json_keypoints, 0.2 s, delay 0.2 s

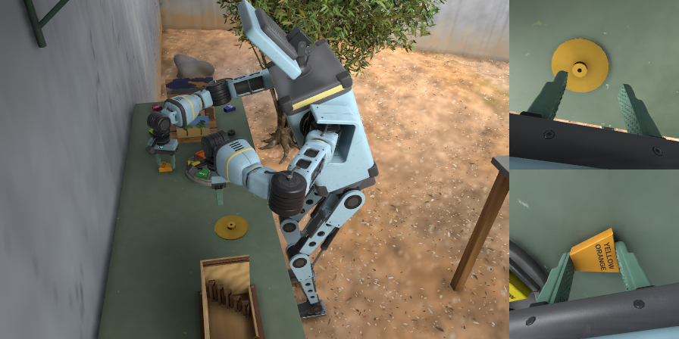R 617 -69 21, 0 0 -100, 97 -26 0, 49. L 406 288 142, 1 0 -100, 3 -100 0, 62. Base. Camera 400 1376 1071, -8 -79 -61, -99 11 -1
{"right": {"points": [617.2, -69.2, 141.4, 583.6, -59.8, 21.5, 649.9, -77.7, 21.2]}, "left": {"points": [404.5, 288.3, 261.8, 406.8, 247.6, 141.8, 404.4, 329.3, 141.9]}, "base": [0.0, 0.0, 0.000]}

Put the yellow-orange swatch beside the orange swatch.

{"right": {"points": [595.2, -70.5, 180.3, 567.2, -61.9, 60.4, 622.2, -80.3, 60.3]}, "left": {"points": [403.7, 288.3, 261.6, 406.0, 247.6, 141.6, 403.5, 329.3, 141.6]}, "base": [0.1, 0.0, 0.000]}
